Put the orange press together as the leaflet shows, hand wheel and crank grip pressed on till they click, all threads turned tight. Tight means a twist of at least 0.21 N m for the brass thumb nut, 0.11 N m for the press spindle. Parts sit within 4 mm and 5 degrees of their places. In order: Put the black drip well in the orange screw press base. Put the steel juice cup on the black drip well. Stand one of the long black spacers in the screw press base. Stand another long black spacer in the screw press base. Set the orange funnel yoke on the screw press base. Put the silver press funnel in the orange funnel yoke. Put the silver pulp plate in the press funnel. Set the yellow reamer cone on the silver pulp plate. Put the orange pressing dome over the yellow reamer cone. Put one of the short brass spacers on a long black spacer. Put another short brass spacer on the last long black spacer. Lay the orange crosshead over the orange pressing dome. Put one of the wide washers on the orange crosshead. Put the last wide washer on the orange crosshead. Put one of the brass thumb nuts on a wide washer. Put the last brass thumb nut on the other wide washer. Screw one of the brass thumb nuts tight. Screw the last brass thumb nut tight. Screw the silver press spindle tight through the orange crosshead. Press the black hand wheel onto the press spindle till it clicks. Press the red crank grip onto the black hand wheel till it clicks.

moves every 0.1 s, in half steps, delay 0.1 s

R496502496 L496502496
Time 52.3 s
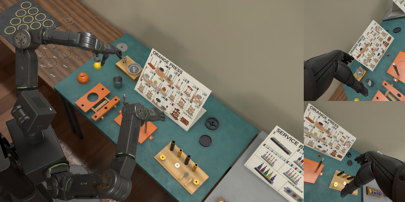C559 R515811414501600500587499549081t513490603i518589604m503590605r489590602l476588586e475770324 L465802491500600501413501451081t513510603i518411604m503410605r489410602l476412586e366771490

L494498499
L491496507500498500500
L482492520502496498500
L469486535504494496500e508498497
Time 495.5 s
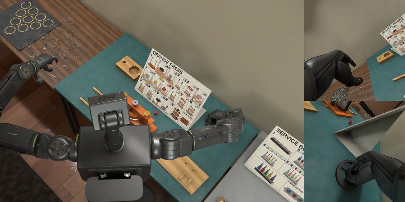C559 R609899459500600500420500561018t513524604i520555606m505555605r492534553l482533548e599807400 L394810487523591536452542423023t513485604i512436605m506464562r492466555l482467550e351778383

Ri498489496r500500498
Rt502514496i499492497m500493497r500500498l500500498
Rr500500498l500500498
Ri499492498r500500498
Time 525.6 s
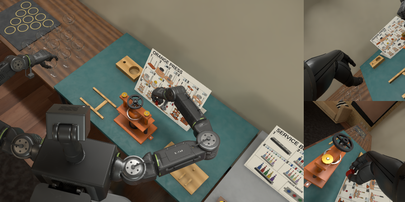C559 R522835455500600502429499571010t512526604i520550606m505549604r492536547l482535543e566780369 L393810491531591528433542439023t513485604i512436605m506464562r492466555l482467550e321779399

R405414466502514500500
R399462469502514500500
R416510477
R442538485500506500500
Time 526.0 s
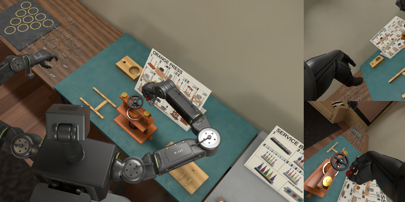C559 R510820450501600503434499575010t512526604i520550606m505549604r492536547l482535543e565772370 L393810491531591528433542439023t513485604i512436605m506464562r492466555l482467550e321779399

R469538491
R485526493
Rt503513496m500497499
hold
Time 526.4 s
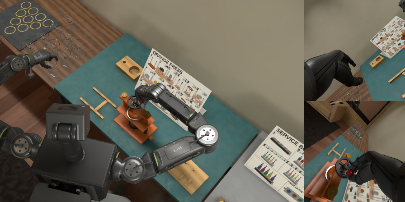C559 R503824449501600502436499577010t512526604i520550606m505549604r492536547l482535543e564773372 L393810491531591528433542439023t513485604i512436605m506464562r492466555l482467550e321779399

hold
hold
hold
hold
hold
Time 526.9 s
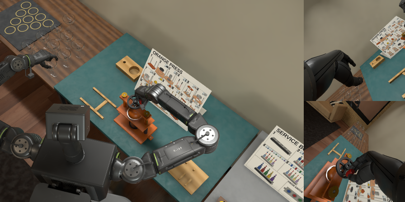C559 R503825449501600503436499577011t513526604i520550606m505549605r492536547l482535543e564773372 L393810491531591528433542439023t513485604i512436605m506464562r492466555l482467550e321779399

hold
R494502497
hold
hold
R494502495
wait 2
Rt501512496i498490496
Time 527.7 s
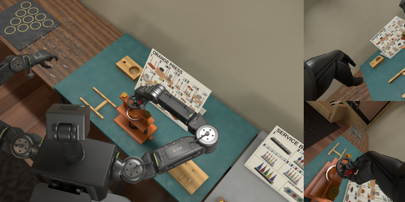C559 R503825449501600503436499577011t513526604i520550606m505549605r492536547l482535543e564773372 L393810491531591528433542439023t513485604i512436605m506464562r492466555l482467550e321779399

hold
hold
hold
hold
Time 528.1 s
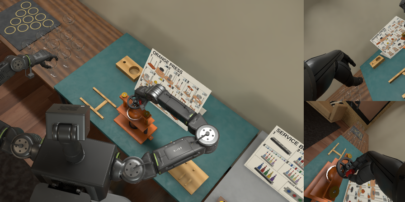C559 R503825449501600503436499577011t512526604i520549605m505549605r492536547l482535543e564773372 L393810491531591528433542439023t513485604i512436605m506464562r492466555l482467550e321779399

hold
R496502496500500502500
R496506496
R496508494500500504500
R495510492501502506500
R495510492
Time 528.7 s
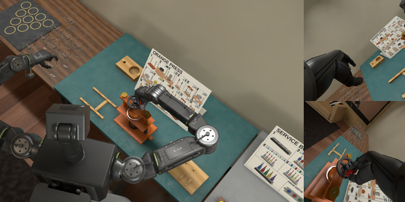C559 R503826448500600503436498577011t512526604i520549605m505549605r492536547l482535543e564774372 L393810491531591528433542439023t513485604i512436605m506464562r492466555l482467550e321779399

R496508496
R496508498500500502500
R494508501
R494508501
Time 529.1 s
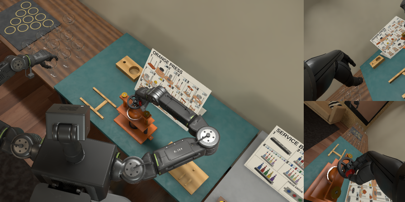C559 R503827448497600503437496577011t512526604i520549605m505549605r492536547l482535543e565775371 L393810491531591528433542439023t513485604i512436605m506464562r492466555l482467550e321779399

R494508499
R496510498
R496512496
R496514496
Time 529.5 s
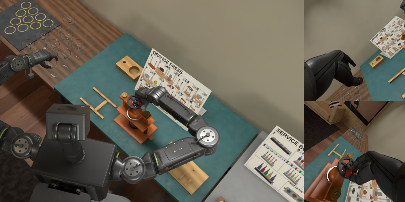C559 R503828449497600503437496577011t512526604i520549605m505549605r492536547l482535543e564775372 L393810491531591528433542439023t513485604i512436605m506464562r492466555l482467550e321779399

R494516497
R494518497
R494516497
hold
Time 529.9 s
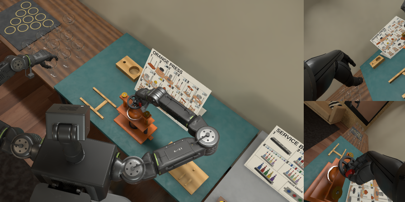C559 R503830449497600503437496577011t512526604i520549605m505549605r492536547l482535543e564776372 L393810491531591528433542439023t513485604i512436605m506464562r492466555l482467550e321779399

Rt503513497m500497500
hold
hold
R496502496 L498502498
hold
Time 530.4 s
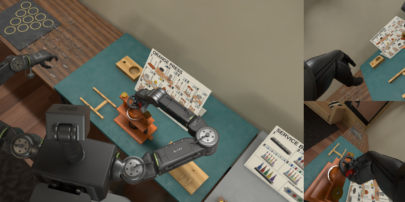C559 R503831449497600503437496577010t512526605i520549605m505548605r492536547l482535543e564776372 L393810491531591528433542439023t513485604i512436605m506464562r492466555l482467550e321779399

hold
hold
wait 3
Rt504520493i498488495m499494497
Rt504525489i498485493m499491495
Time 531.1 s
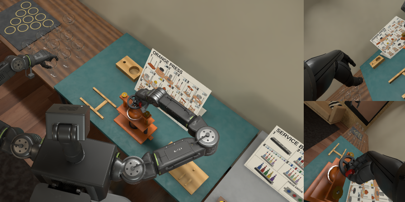C559 R503831449497600503437496577010t513526605i520549605m505549606r492536547l482535543e564776372 L393810491531591528433542439023t513485604i512436605m506464562r492466555l482467550e321779399

hold
R494502499t504526489i496484493m500491496
L494502499
hold
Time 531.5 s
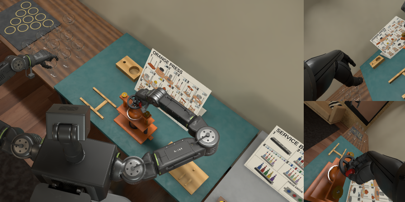C559 R503831449497600503437496577009t512527604i519550605m505547605r492536547l482535543e565776372 L393810491531591528433542439023t513485604i512436605m506464562r492466555l482467550e321779399

Ri498481492
R494502497
hold
hold
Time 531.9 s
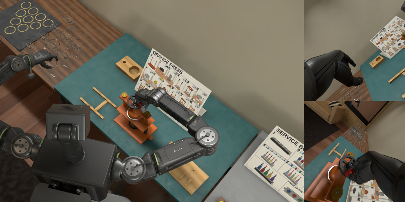C559 R503831449497600503437496577009t513527604i518550606m505547605r492536547l482535543e564776372 L393810491531591528433542439023t513485604i512436605m506464562r492466555l482467550e321779399

R494508497
R494512497
R494516497
R494516497
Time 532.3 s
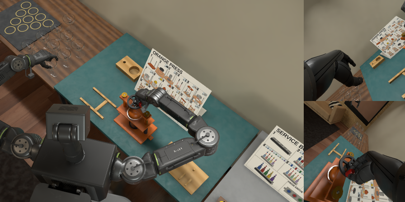C559 R503831449497600503437496577009t513527604i519550606m505547605r492536547l482535543e564776372 L393809490531591528433542439023t513485604i512436605m506464562r492466555l482467550e321779399

R494516497
R494518497
hold
Rt503526489m500493497
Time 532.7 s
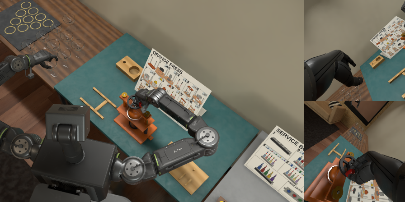C559 R503831449497600504437495577009t512527604i519550606m505546605r492536547l482535543e564777372 L393809490531591529433542439023t513485604i512436605m506464562r492466555l482467550e321779399

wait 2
R494502499500500500500
R494500497
R494498497
R494494497
hold
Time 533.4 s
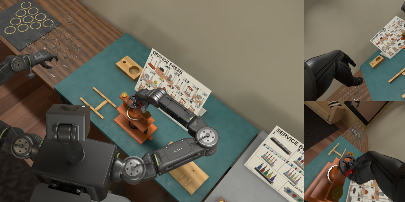C559 R503831449497600503437495577009t512527604i519550606m505547605r492536547l482535543e565777372 L393810491531591528433542439023t513485604i512436605m506464562r492466555l482467550e321779399

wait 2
R492494497t502520493i499486495m500495498
Rt501507498i500495498m500498499
Rt500499500i499500500m500501500
Rt500499500i499502500m500501500
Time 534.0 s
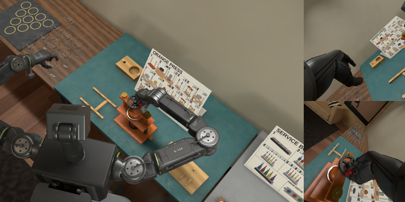C559 R503831449497600503437495577011t512525605i520550606m505547606r492536547l482535543e565777372 L393810491531591528433542439023t513485604i512436605m506464562r492466555l482467550e321779399

Rt500499500i499502500m500502500
Rt500499500i500503500m500503500
Rt501496499i500506499m500507499r500500501l500499501
Rt501493499i500508499m500511499r500498503l500500502
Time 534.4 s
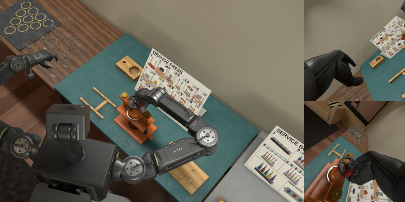C559 R502830449497600504437495577017t512522605i519553606m505550606r492536547l482535543e565776372 L393810491531591528433542439023t513485604i512436605m506464562r492466555l482467550e321779399

R496502496t501495500i501506500m500508500r500499505l500499503
Rt500499500r500499503l501498505
Rr500500502
Rr500500502l500500502
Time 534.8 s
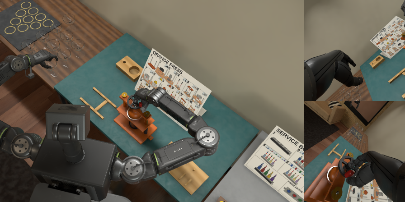C559 R502830449497600504437495577029t513518604i520560606m505559605r492534552l482533547e565776372 L393810491531591528433542439023t513485604i512436605m506464562r492466555l482467550e321779399

R496490496t500495500i500505500m500506500l500500502
R498472496t500490500i500511500m500511500r500500502
R514456499502502502500t500485500i500515500m500516500r500500502
R540446501508508505500t500484500i500516500m500516500
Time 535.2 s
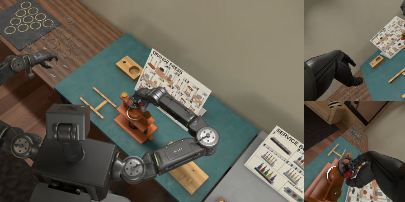C559 R503828449497600504437495577043t513512604i520567606m505567605r492534554l482533550e565776371 L393810491531591528433542439023t513485604i512436605m506464562r492466555l482467550e321779399

R575446504515514511500r500500501
R607448505521520516500
R627454505526524518500
R639458506530528518500
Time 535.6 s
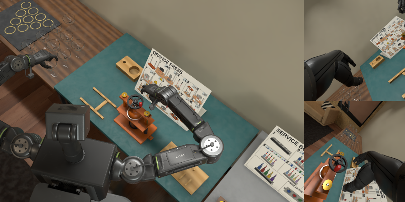C559 R514819450491599512443486581069t513498604i520580606m505580605r492534555l482533550e567777363 L393810491532591528433542439023t513485604i512436605m506464562r492466555l482467550e321779399

R639460508532528517500
R637462508531528515500
R621464506529526514500
R601472503523522510500
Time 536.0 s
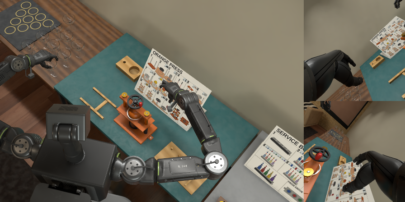C559 R536813452485595529457467584070t513498604i520580606m505581605r492534555l482533550e570781348 L393810491531591528433542439023t513485604i512436605m506464562r492466555l482467550e321779399

R568478502517516507500
R538488501
R514494499506504501500
hold
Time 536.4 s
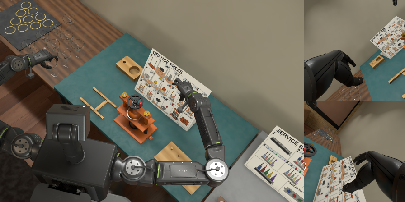C559 R547810453484591538465458584070t513498604i520580606m505581605r492534555l482533550e570782342 L393810491531591528433542439023t513485604i512436605m506464562r492466555l482467550e321779399

hold
hold
hold
hold
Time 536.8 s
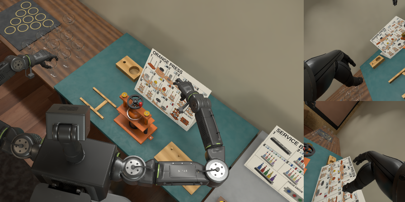C559 R548810453484590540466457584070t513498604i520580606m505581605r492534555l482533550e570782341 L393810491531591528433542439023t513485604i512436605m506464562r492466555l482467550e321779399

hold
hold
hold
hold
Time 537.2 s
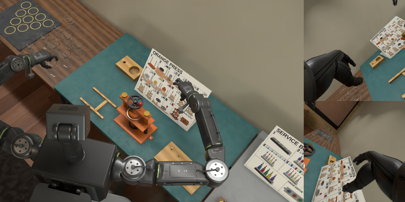C559 R548810453484590539466457584070t513498604i520580606m505581605r492534555l482533550e570782341 L393810491531591528433542439023t513485604i512436605m506464562r492466555l482467550e321779399

hold
hold
hold
hold
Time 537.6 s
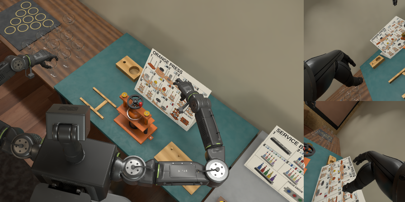C559 R548810453484590539466457584070t513498604i520580606m505581605r492534555l482533550e570782341 L393810491531591528433542439023t513485604i512436605m506464562r492466555l482467550e321779399

done
